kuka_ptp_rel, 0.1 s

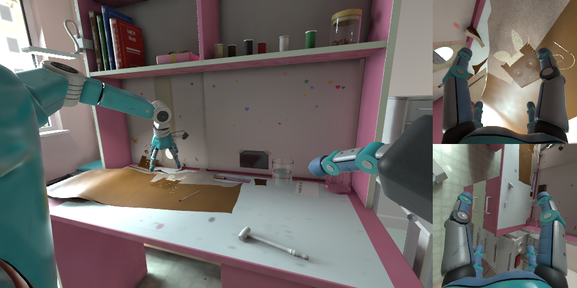R joints 56 29 -24 130 70 -89 70, 384 -21 240, 22 72 -66, 91 9 40, 126, tips 0 -73 123, 72 0 123, 0 72 123, -72 0 123. L joints 24 106 -44 81 -92 61 -60, 355 757 99, 7 36 -93, 58 -77 -26, 126, tips 0 72 123, 73 0 123, 0 -73 123, -73 0 123. Torso joints 321. Camera 217 -82 345, 40 89 -22, 91 -41 -4

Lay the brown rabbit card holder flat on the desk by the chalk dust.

L: PTP_REL {A1 -0.60, A2 -0.82, A3 -0.40, A4 -1.04, A5 -0.17, A6 -1.11, A7 -0.51}
